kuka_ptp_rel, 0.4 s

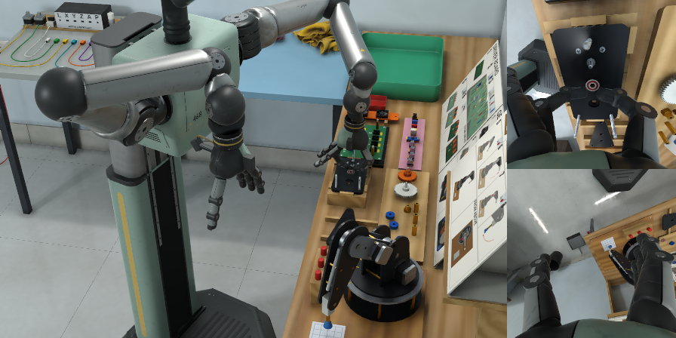R joints 158 51 -131 125 -84 40 61, 399 -295 396, 1 -1 -100, 0 100 -1, 126, tips 0 -75 145, 23 74 147, 0 74 147, -23 74 147. L joints 96 76 -122 124 -68 -10 -34, 352 375 53, -3 -2 -100, 98 19 -4, 12, tips 0 17 129, 23 -103 129, 0 -13 130, -23 -98 133. Torso joints 736. Camera 1134 -1301 1353, -46 68 -57, 84 54 -4

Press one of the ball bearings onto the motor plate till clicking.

L: GRIP(0.0)
L: SET_thumb({thumb_x 0.0, thumb_y -4.6, thumb_z 0.5})
L: SET_middle({middle_x 0.0, middle_y 5.5, middle_z 0.2})
